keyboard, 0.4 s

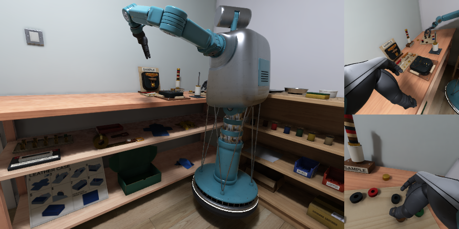R 343 126 1697, -48 87 -14, -29 0 96, 37, tips 15 10 124, 15 83 125, 6 43 74. L -145 -105 976, 34 94 5, 13 0 -99, 81, tips 15 1 124, 21 -95 126, 5 -95 125. Base. Camera 996, 1 24 97, 100 -5 0

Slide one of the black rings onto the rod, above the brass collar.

R> a11 f15 w7 x11 thumb 0 8 0 index 0 -8 0 L> x1
